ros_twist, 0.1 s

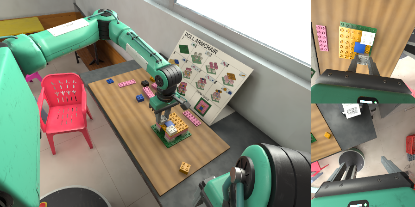R 441 -334 268, 0 0 -100, 0 -100 0, 110. L 553 89 82, 1 1 -100, -98 -18 -1, 31. Base. Camera 288 -346 642, 34 64 -69, 92 -39 8

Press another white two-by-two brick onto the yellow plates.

right_twist: {linear: {x: 0.000, y: 0.000, z: 0.000}, angular: {x: 0.00, y: 0.00, z: 0.00}}
right_gripper: {position: 0.110}
left_twist: {linear: {x: 0.000, y: 0.000, z: 0.000}, angular: {x: 0.00, y: 0.00, z: 0.00}}
left_gripper: {position: 0.000}
cmd_vel: {linear: {x: 0.000, y: 0.000}, angular: {z: 0.00}}
